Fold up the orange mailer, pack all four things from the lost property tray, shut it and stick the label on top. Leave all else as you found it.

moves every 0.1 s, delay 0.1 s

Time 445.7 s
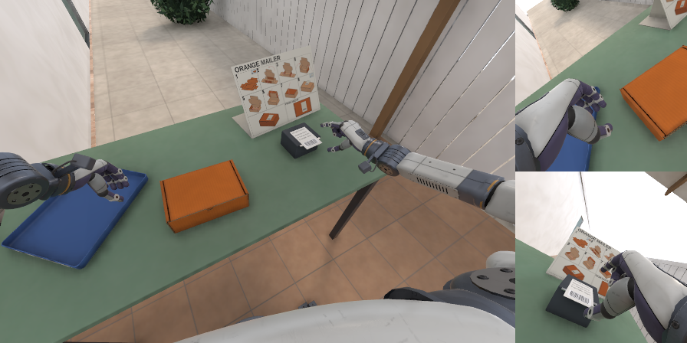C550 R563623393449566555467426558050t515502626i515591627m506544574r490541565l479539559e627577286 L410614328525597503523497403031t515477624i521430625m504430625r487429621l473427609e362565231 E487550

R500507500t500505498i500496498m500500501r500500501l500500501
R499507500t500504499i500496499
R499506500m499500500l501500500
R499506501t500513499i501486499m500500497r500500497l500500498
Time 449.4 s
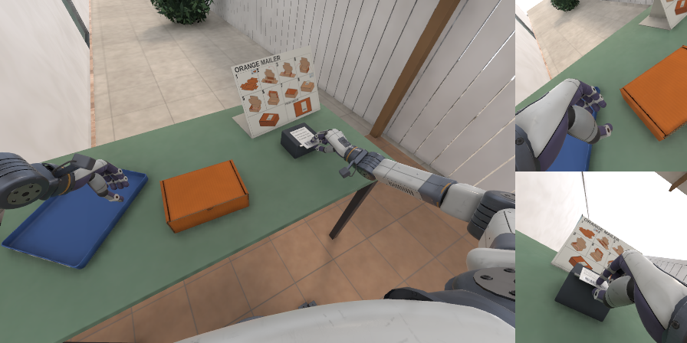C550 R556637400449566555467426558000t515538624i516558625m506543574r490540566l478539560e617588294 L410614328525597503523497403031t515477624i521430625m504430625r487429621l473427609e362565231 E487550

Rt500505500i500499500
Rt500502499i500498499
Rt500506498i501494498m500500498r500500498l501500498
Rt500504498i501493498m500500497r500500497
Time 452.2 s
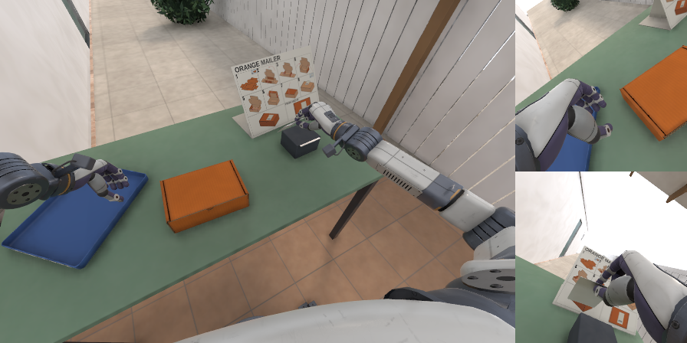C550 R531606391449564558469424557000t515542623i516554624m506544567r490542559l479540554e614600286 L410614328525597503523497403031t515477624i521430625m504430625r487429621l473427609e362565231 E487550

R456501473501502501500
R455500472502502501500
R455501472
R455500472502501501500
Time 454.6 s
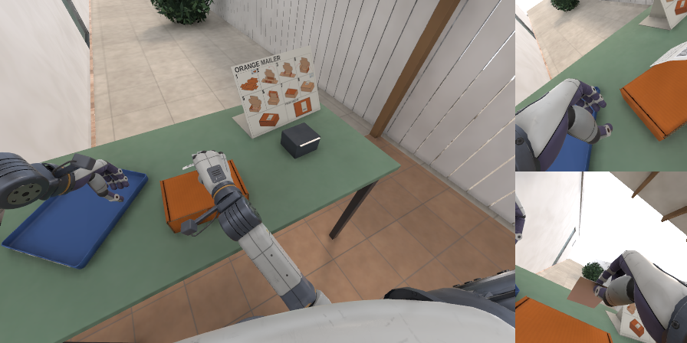C550 R459608346452557567477418553000t516542623i516554624m506544567r490542559l479540554e544636251 L410614328525597503523497403031t515477624i521430625m504430625r487429621l473427609e362565231 E487550

R501527499e510501492
R501528498e508501489 L502501502t500497500i500503500m500503500r500503500l500503500
R503526495502500501500e507500486 L513502514499500500500t501494499m500502500
R504523491e505500481 L527505528498500500500t500497500m500503500r500503500l500503500
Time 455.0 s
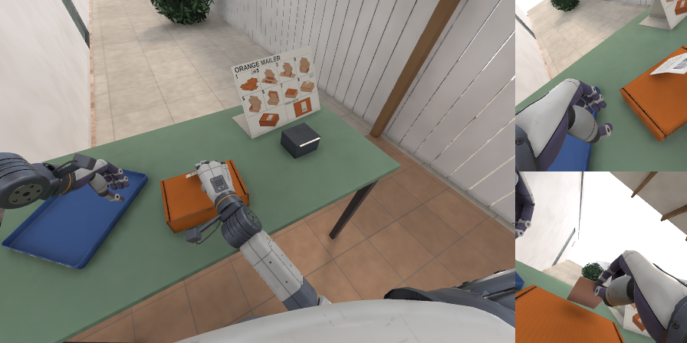C550 R459617345451555568478417552000t516542623i516554624m506544567r490542559l479540554e546636248 L410614329525597503523497403028t515475624i521432625m504432625r487431621l473429609e362565231 E487550

R505522490503500501500e501499476 L538507536497500500500t500497500i500501500r500504500l500504500
R504519491e497497475 L539508535t501487497i500507499m500504499r500503500
R502514493e504499490 L527506523t500498500i500501500m500501500
Re516502510 Lt501490497i500506498m500504499
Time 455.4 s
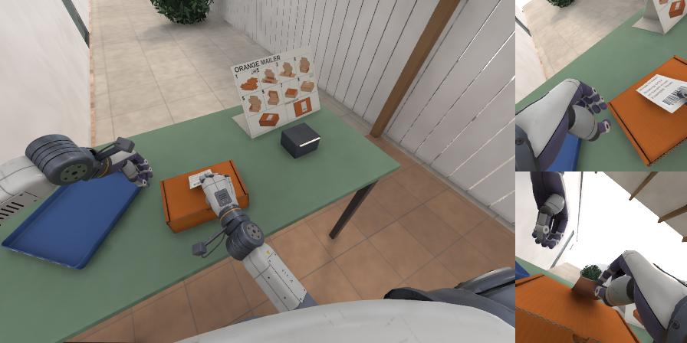C550 R461626341451553569479416549000t516542623i516554624m506544567r490542559l479540554e547636239 L425617342525597500523494403014t516465623i521437625m504435625r487435621l473433609e368573251 E487550

Re528504528 Lt500502501i500501500m500501500
Re533502538 L500500499500500500500t500494498i500504499m500502499
Re534499543 Lt499507502i500497501m500499500
Re532496547 Lm500499501
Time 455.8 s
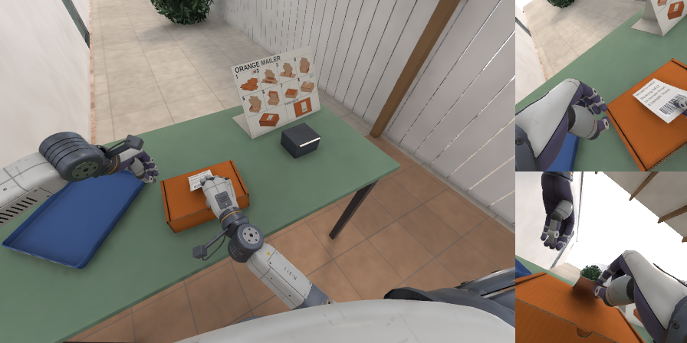C550 R461626341451553569479415549000t516542623i516554624m506544567r490542559l479540554e555637247 L425617342525597500523494403009t516463622i521440624m504437624r487435621l473433609e369573252 E487550

Re530493548 L500500500t499506502i500497501r500501500l500501500
R501504498501500500500e522493535 L510502504500500501500t500499500i500500501r500503500l500503500
R502511496502500501500e514496514 L525506511499500502500t501489497i500505499m500503499r500505500l500505500
R503517494502500501500 L539510516499500503500t500496500i500505500m500505500
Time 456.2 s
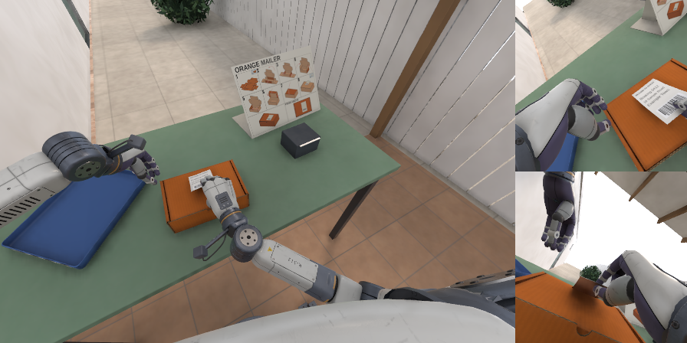C550 R462627341451551570479415548000t516542623i516554624m506544567r490542559l479540554e568634265 L429618344524597499523494403013t515466623i521438625m504436625r487438621l473436609e371575256 E487550

R503518493502500501500 L544512518499500504500t500502501i500501500m500501500r500504500l500504500
R503513494 L544512517499500505500t500496499i500503499m500502499r500503500l500504500
L544512516499501505500t500498501i500504500m500505500r500504500l500504500e530508539
R500502499 L540513514499501504500i500503501m500504501r500505500l500505500
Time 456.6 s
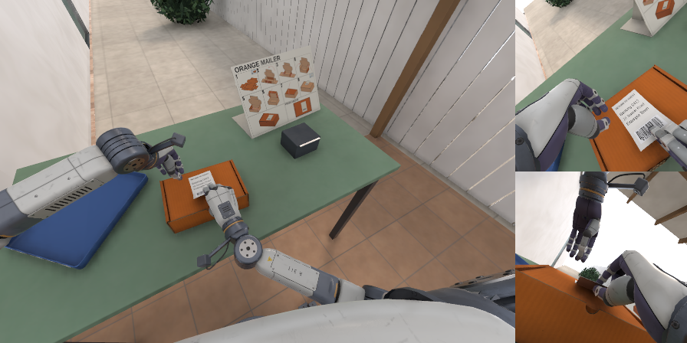C550 R463632339450550571480414546000t516542623i516554624m506544567r490542559l479540554e569635262 L446623351518598497523493403005t515462623i521443625m504441625r487443621l473441609e381580271 E487550

L533515511500500503500t500499501i500502501m500504501r500505500l500505500
L521518506t500496500i500505500m500505500r500505500l500504500
L510522501500500501500t500495500i500506500m500506500r500503500
L503522499t500497499i500503499m500502499
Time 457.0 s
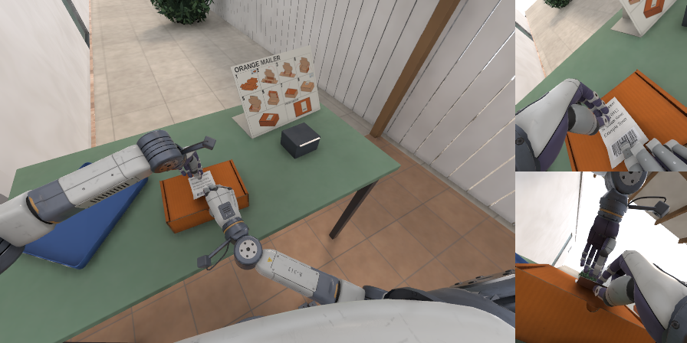C550 R462632338450550571480414546000t516542623i516554624m506544567r490542559l479540554e568635262 L455630353515599497523493403000t515459625i521447626m504447626r487449622l473447609e388583277 E487550

L500519499t501488496i499508497m500504498
L500516499t502477490i499513494m501507497
L500513500t503477490i499514494
L501511499t502487495i499508497m500503499
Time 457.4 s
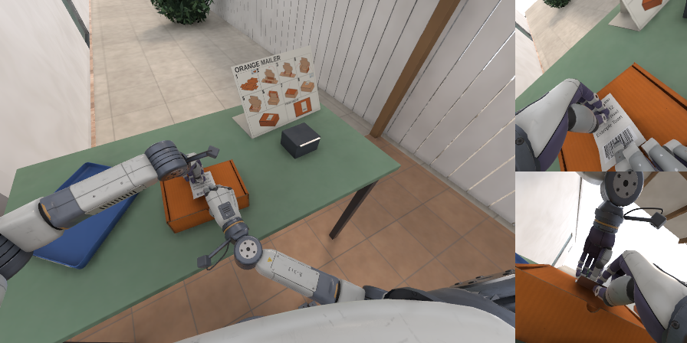C550 R462632339450550571480414546000t516542623i516554624m506544567r490542559l479540554e569635262 L455635354515599498523494403000t515455623i521449625m505451624r488450621l473447609e389586277 E487550

Lt501497499i500503499m499499501
Lt501493497i499505498m500500501
Lt503481491i499511495m500503499
R500500501 Lt505470484i498517492m501506497
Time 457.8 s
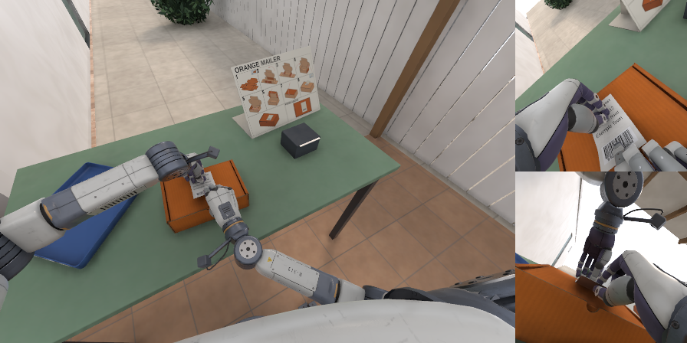C550 R462632339450550571480414546000t516542623i516554624m506544567r490542559l479540554e568635263 L455635354515599498523495403000t514456623i521449625m504452624r488451621l473447609e389586277 E487550

hold
Lt505472485
R500501502
hold
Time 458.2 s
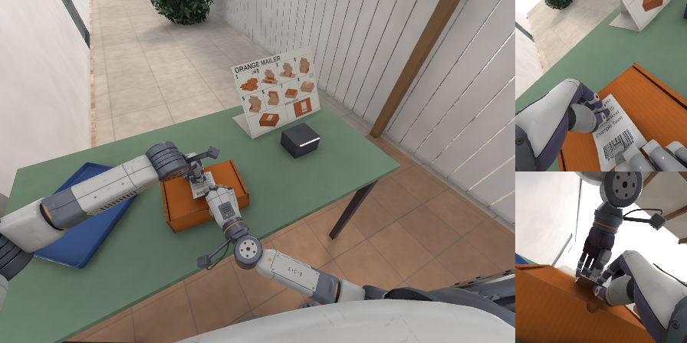C550 R462632339450550571480414546000t516542623i516554624m506544567r490542559l479540554e569635263 L455635354515599498524495403000t514454623i522449625m505452623r488451621l473447609e389586277 E487550

hold
hold
Rt500501500i500499500
Rt500499500i500501500 Lt503481491i498512495m499503499
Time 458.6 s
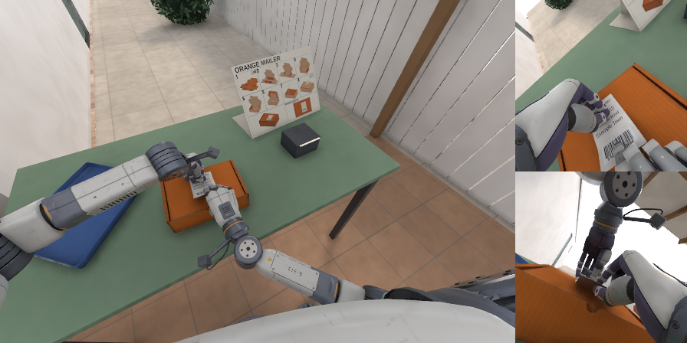C550 R462632339450550571480414546000t516542623i516554625m506544567r490542559l479540554e569635263 L455635354515599498524495403000t514454623i522449625m505452623r488451621l473447609e389586277 E487550

Rt500497500i500502500 Lt502489495i499507497m499500500
Ri500502500 Lt501498498i500502499m499498501
Lt500501500i501500500m499497502
Ri499500500 Lt500500499
